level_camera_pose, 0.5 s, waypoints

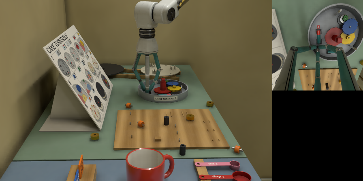R 38 423 1155, 0 100 0, 86 0 -51, 11, tips 0 -11 199, 9 5 199, -12 7 199. Base. Camera 459, 0 35 94, 100 1 0
R510606539500600500586500449011t500500500i500500500m500500500 B500500500

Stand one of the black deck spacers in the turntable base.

R510604539500600500586500449015t500497500i503501501m499501500
